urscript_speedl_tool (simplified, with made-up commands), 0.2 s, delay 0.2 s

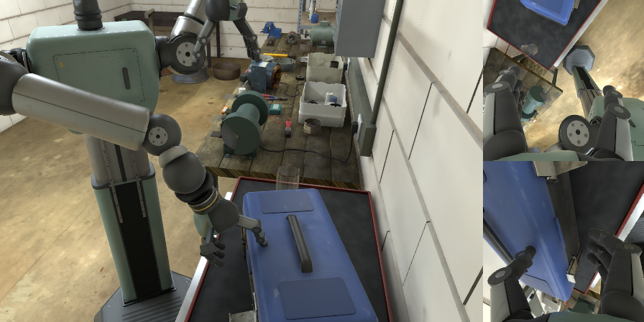R -6 560 540, 42 90 9, -91 41 7, 84, tips 0 -55 144, 23 47 147, 0 47 147, -23 47 147. L -37 232 846, 0 100 0, -93 0 -37, 126, tips 0 76 145, 23 -74 147, 0 -74 147, -23 -74 147. Camera 1687, 0 53 85, 100 0 0

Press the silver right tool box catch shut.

right: speedl(in_tool([-0.117, 0.060, -0.016, 0.00, 0.00, 0.00]), a=5)
right: rq_move(120)
right: set_thumb([0.000, 0.012, -0.001])
right: set_index([0.000, 0.000, 0.000])
right: set_middle([0.000, 0.000, 0.000])
right: set_ring([0.000, 0.000, 0.000])
left: speedl(in_tool([0.000, 0.002, -0.001, 0.00, 0.00, 0.00]), a=5)
left: rq_move(0)
left: set_thumb([0.000, 0.000, 0.000])
left: set_index([0.000, 0.000, 0.000])
left: set_middle([0.000, 0.000, 0.000])
left: set_ring([0.000, 0.000, 0.000])
